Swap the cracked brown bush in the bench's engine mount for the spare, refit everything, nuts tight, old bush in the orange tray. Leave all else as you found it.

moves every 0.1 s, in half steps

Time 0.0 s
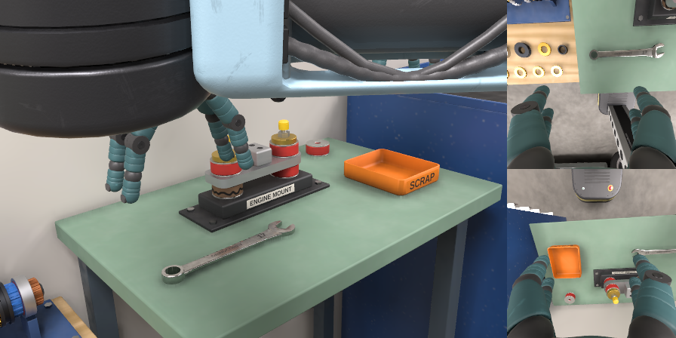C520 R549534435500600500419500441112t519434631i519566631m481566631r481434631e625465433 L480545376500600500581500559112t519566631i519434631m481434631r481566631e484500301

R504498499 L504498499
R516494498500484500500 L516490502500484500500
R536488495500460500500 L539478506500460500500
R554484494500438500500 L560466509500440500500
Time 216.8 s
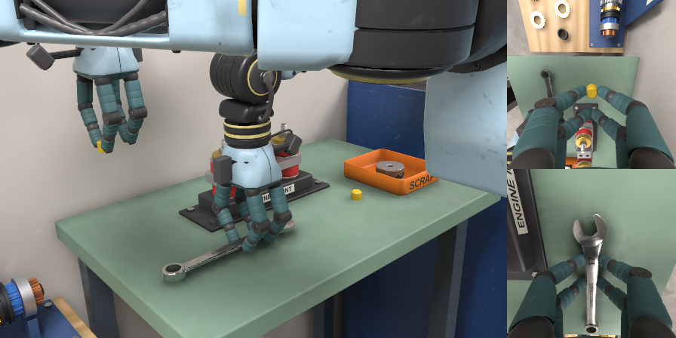C520 R496583410499600500566500424013t519486631i519515630m481514630r481486631e559504448 L452548417500600500437500578012t519514631i519486632m481494630r481506630e451497340

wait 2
R502502500t500511496i500479491m500481491r500519491
R502504500t500501499i500498499m500498499r500502499
Rt500498500i500502500m500502500r500498500
Rt500496500i500504500m500504500r500496500
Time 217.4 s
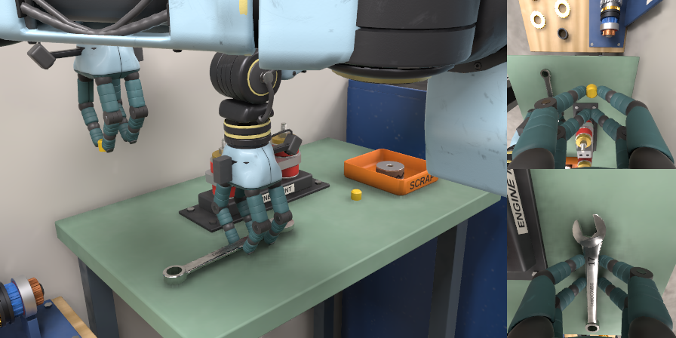C520 R496583410499600500566500425016t519484631i519517631m481516630r481485631e559504447 L453548417500600500437500578012t519514631i519486632m481494630r481506630e451497340

Rt500491500i500509500m500509500r500489500 L502500500
R504498499t500483500i500517500m500516500r500482500
R504476501t499482500i500519500m500518500r500480500
R509450505t499485500i500517500m500512500r500483499
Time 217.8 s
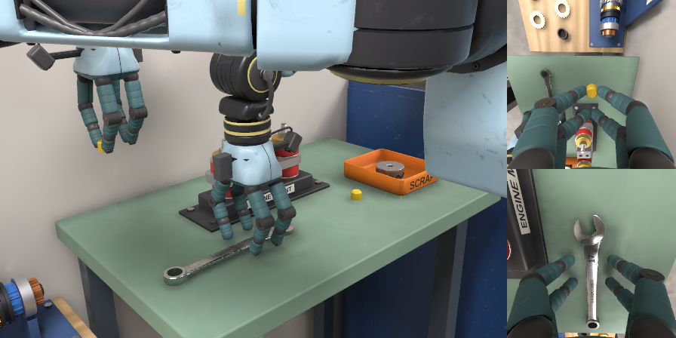C520 R496581410499600500566500424048t519468631i519532630m481531631r481469631e559504448 L452548417500600500437500578012t519514631i519486632m481494630r481506630e451498340

R529440522t499497500i500503500m500503500r500496500e529462530
R555448543t500503501i500497501m500498501r500503501e552460549 L508498501
R578468563500502500500r500505501e572468562 L526498512e504490514
R592486576t500503500e586478564 L546496528e506490529
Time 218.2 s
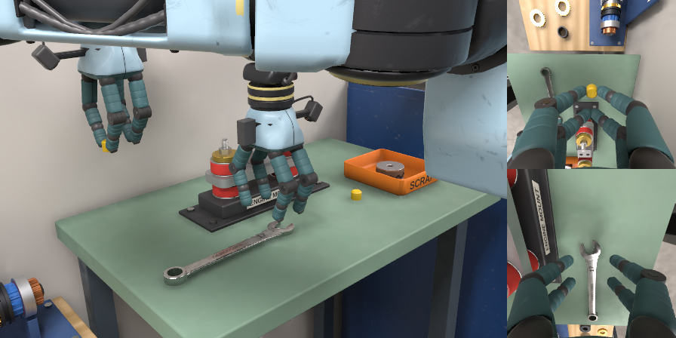C520 R505573418498600500565501424048t518468631i519532631m481531631r481468631e567497455 L455548418500600500437500578012t519514631i519486632m481494630r481506630e452497341

R597496581500504498500t500502500i500498500m500499500r500502500 L569494542
R597500581 L584496552
R592500576 L593496557
R587500568499502496500 L596496559
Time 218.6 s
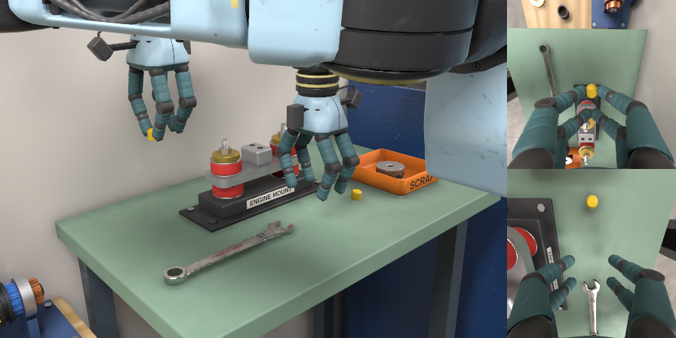C520 R522572432499600500564501423045t518470631i519531631m481530631r481469631e585494466 L469547427500600500437500578012t519514631i519486632m481494630r481506630e454496350

R575502560 L591496557
R564504551 L584498552
R550512539502502498500 L575498546
R536516527 L564498537
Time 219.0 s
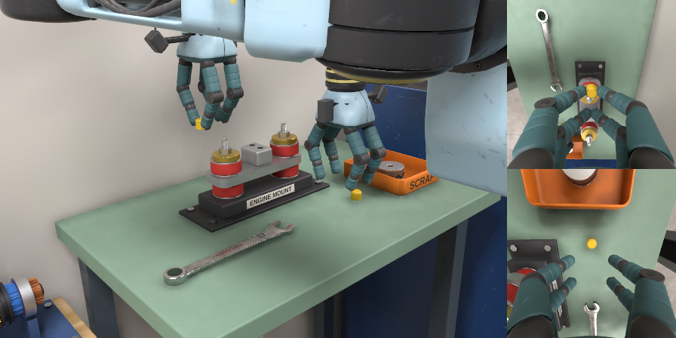C520 R533574441500600500563500422045t518470631i519531631m481530631r481469631e599494470 L484547437500600500437500578012t519514631i519486632m481494630r481506630e460495363

R520514515 L551498529
L540498522
L524498513
hold
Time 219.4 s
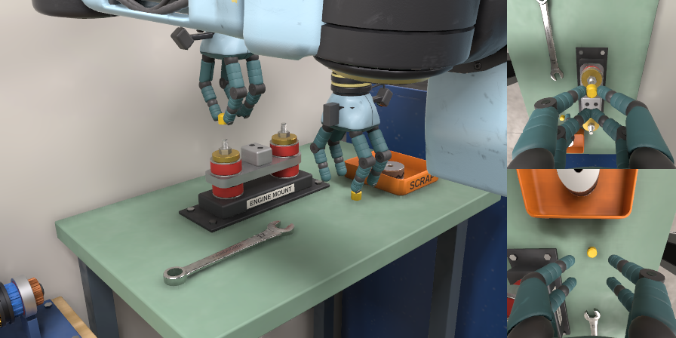C520 R535575443500600500563500422045t518470631i519531631m481530631r481469631e602495470 L491547441500600500437500578012t519514631i519486632m481494630r481506630e464495369

hold
hold
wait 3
L499500496
hold
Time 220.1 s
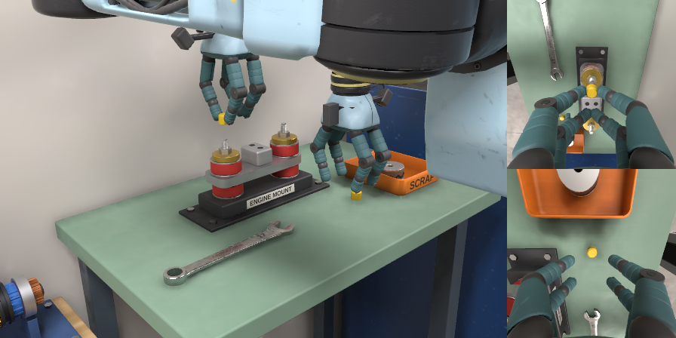C520 R535575443500600500563500422045t518470631i519531631m481530631r481469631e601495470 L491547441500600500437500578012t519514631i519486632m481494630r481506630e464495369

hold
hold
R502516498t500505500i500495500m500495500r500505500 L500512498
R504532497 L500524498
R504538497t500505500i500495500m500495500r500505500e490514499 L500532498
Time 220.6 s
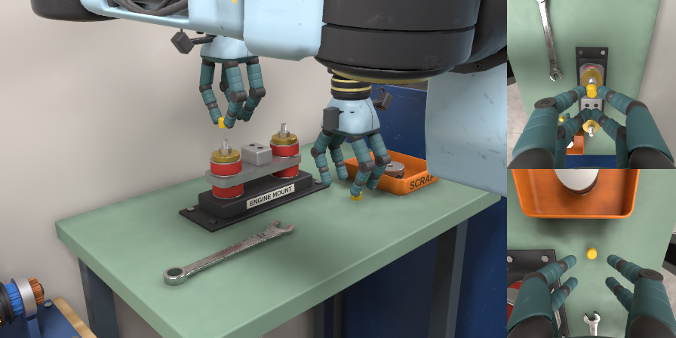C520 R535577443500600500563500422041t518472631i519529631m481529631r481471631e601497470 L490548441500600500437500578012t519514631i519486632m481494630r481506630e464496369

R502534498t500505500i500495500m500495500r500505500e490508499 L500530498
R502522498t500505500i500495500m500495500r500505500e496506501 L500528498
Rt500505500i500495500m500495500r500505500 L499524496
Rt500505500i500495500m500495500r500505500
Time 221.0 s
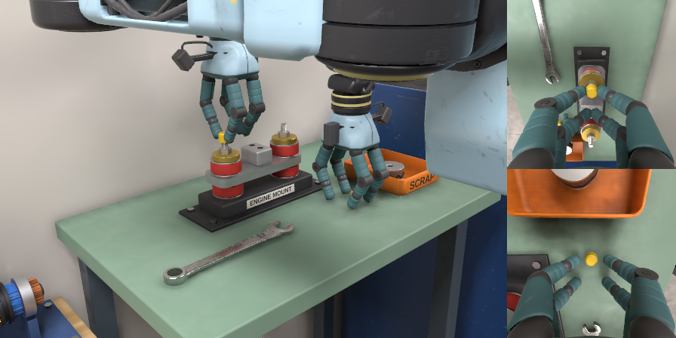C520 R535582443500600500563500422028t518479631i519523631m481522631r481477631e600498470 L490554441500600500437500578012t519514631i519486632m481494630r481506630e464498369

Rt500505500i500495500m500495500r500505500 L502504498
Rt500505500i500495500m500495500r500505500
Rt500505500i500495500m500495500r500505500 L502500498
Rt500505500i500495500m500495500r500505500
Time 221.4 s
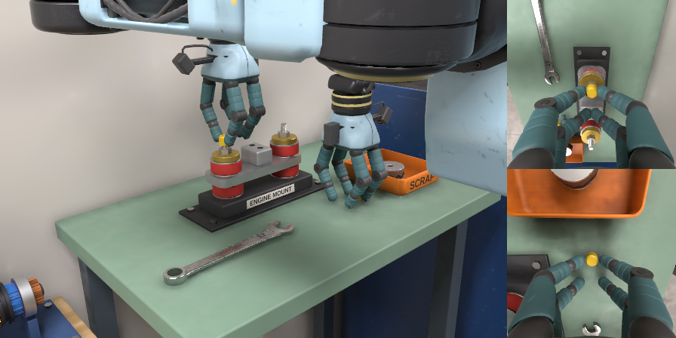C520 R535582443500600500563500422017t518484631i519517631m481517631r481483631e600498470 L490555441500600500437500578012t519514631i519486632m481494630r481506630e464499369

Rt500505500i500495500m500495500r500505500
Rt500500499i500499500m500495500r500505500
Rm500495500r500505500
Rt500499499i500500499m500495500r500505500
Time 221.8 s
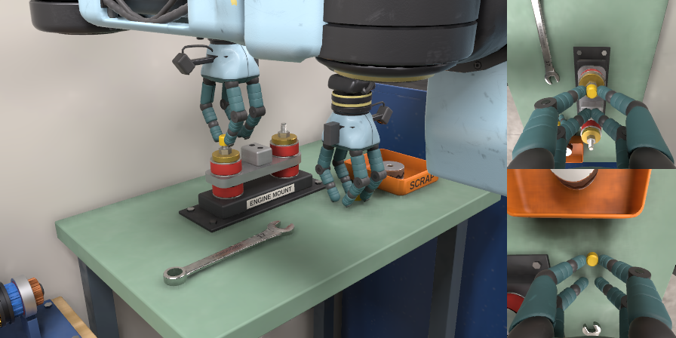C520 R535582443500600500563500422015t518485631i519517632m481512631r481488631e600498470 L490555441500600500437500578012t519514631i519486632m481494630r481506630e464499369

Rm500495500r500505500
Rt500499501m500495500r500505500
Ri500498499m500499499r500501499
Rt500504499i500493498m500495497r500505497
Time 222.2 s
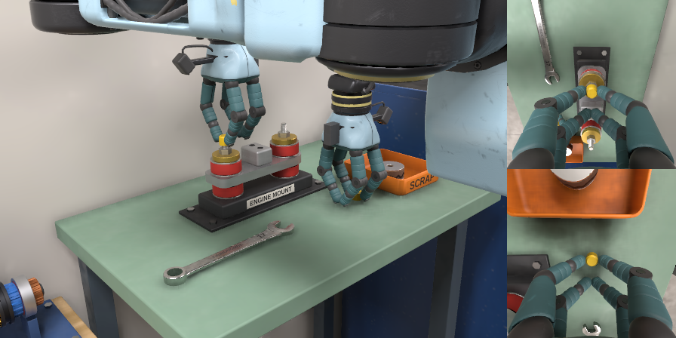C520 R535582443500600500563500422016t518484631i519517631m481507631r481493631e600498470 L490555441500600500437500578012t519514631i519486632m481494630r481506630e464499369

Rt500507498i500490497m500492496r500508496
R500494498
R500486498
R500478498
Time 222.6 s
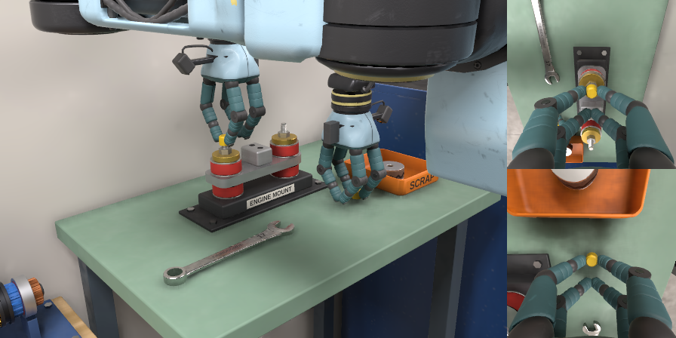C520 R535581443500600500563500422012t518486631i519515631m481506630r481494630e600498470 L490555441500600500437500578012t519514631i519486632m481494630r481506630e464499369

R502470498
R502462498
R502458498
R500468498
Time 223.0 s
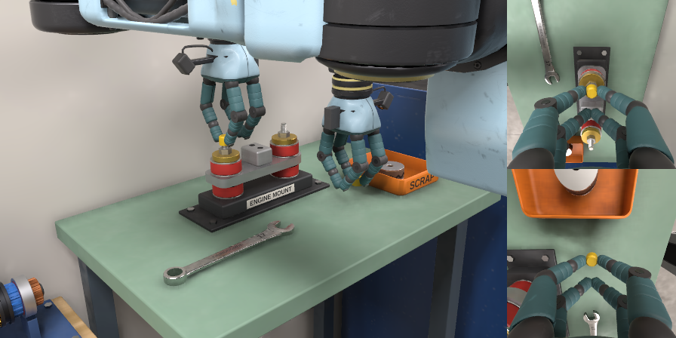C520 R535575443500600500563500422012t518486631i519515631m481506630r481494630e602495470 L490555441500600500437500578012t519514631i519486632m481494630r481506630e464499369

R500484498
hold
hold
hold
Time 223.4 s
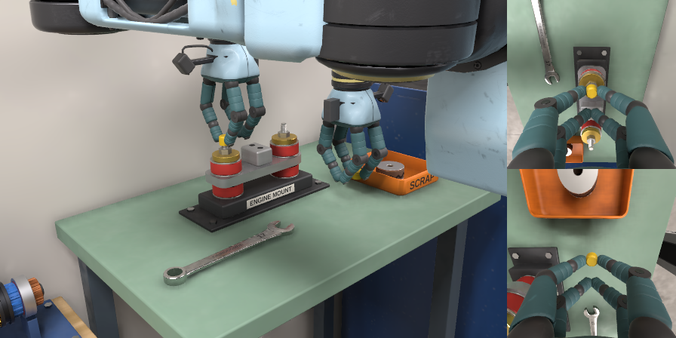C520 R535573443500600500563500422012t518486631i519515631m481506630r481494630e602494470 L490555441500600500437500578012t519514631i519486632m481494630r481506630e464499369

R503478504 Lt500497499i500505499m500503499r500497499
R504456512 Lt500499500i500499500m500501500r500501500
R508436527 L502494498t500502500i500498500m500498500r500502500
R512430539 L502486500t500504500i500496500m500496500r500504500
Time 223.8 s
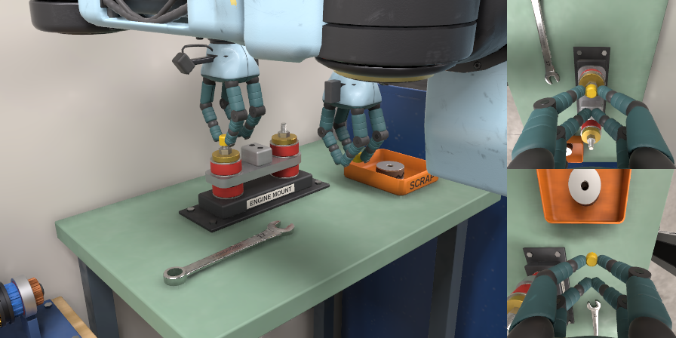C520 R536565446500600500563500422012t518486631i519515631m481506630r481494630e605492470 L490555441500600500437500578015t519516632i519484632m481492631r481508631e464499369

R515428544 L502480500t500507499i500494499m500490500r500510500
R515432544 L502478500i500496499m500490500r500510500
R512440541 Lt500501500i500499499
R509448535e520478495 L502492498t500498500
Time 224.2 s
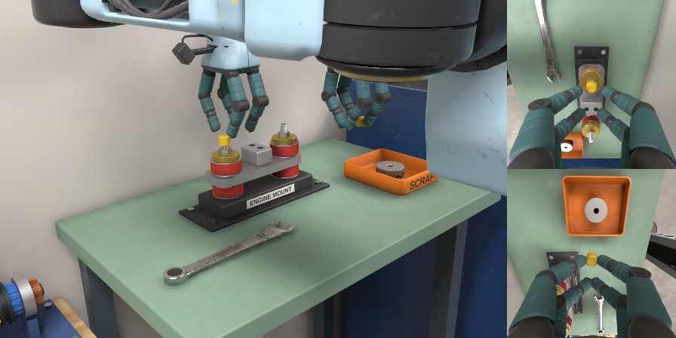C520 R538554454500600500563500422012t518486631i519515631m481506630r481494630e612488470 L491552441500600500437500578024t519521631i519480631m481483631r481517631e464497369

R508458529
R507466523
R504478514500500500500
hold
